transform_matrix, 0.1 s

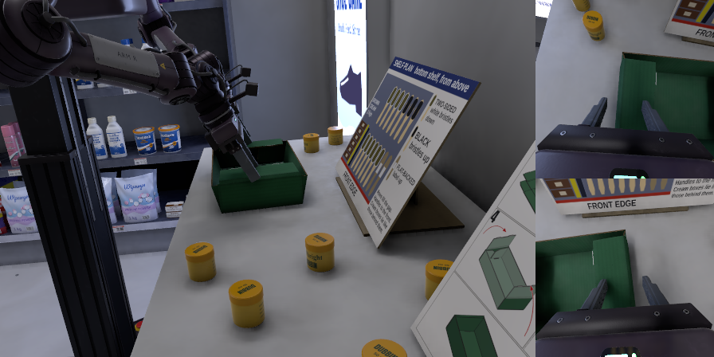R 333 -139 86, 43 3 -90, 3 -100 -2, 63. L 318 128 86, 43 0 -90, 6 -100 2, 62. Base. Camera 353 -1036 389, 1 94 -34, 100 -4 -8
right matrix: 0.902 0.033 0.430 0.333 0.022 -0.999 0.030 -0.139 0.430 -0.018 -0.903 0.086; gripper: 0.063
left matrix: 0.903 0.060 0.426 0.318 0.065 -0.998 0.003 0.128 0.425 0.025 -0.905 0.086; gripper: 0.062
base: 0.000 0.000 0.000

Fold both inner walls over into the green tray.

right matrix: 0.869 0.051 0.492 0.327 0.045 -0.999 0.025 -0.143 0.492 0.000 -0.870 0.061; gripper: 0.064
left matrix: 0.869 0.051 0.492 0.314 0.045 -0.999 0.024 0.133 0.493 0.001 -0.870 0.060; gripper: 0.063
